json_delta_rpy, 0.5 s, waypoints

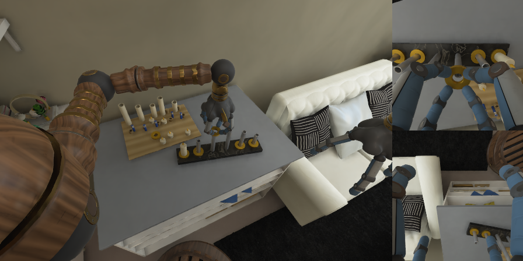R 584 -340 278, 1 -1 -100, 0 100 -1, 195, tips 0 -110 179, 109 0 179, 0 109 179, -109 0 179. L 621 143 197, 0 0 -100, -97 22 0, 35, tips 0 28 176, 30 1 177, 1 -27 176, -27 0 177. Base. Head 22 50. Camera 109 27 805, 59 24 -77, 37 -93 0

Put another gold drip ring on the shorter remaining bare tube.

{"right": {"position": {"x": -0.1, "y": 0.3, "z": 0.1}, "ring": {"ring_x": 0.1, "ring_y": 0.0, "ring_z": 0.0}}, "left": {"position": {"x": 0.7, "y": 0.3, "z": -80.5}, "grip": 0.10, "thumb": {"thumb_x": 0.0, "thumb_y": -5.8, "thumb_z": -3.1}, "index": {"index_x": -13.4, "index_y": -1.7, "index_z": -6.1}, "middle": {"middle_x": -0.8, "middle_y": 9.5, "middle_z": -4.7}, "ring": {"ring_x": 12.1, "ring_y": -0.1, "ring_z": -6.1}}, "base": {"forward": 0.0, "left": 0.2, "turn_left": 0.0}}
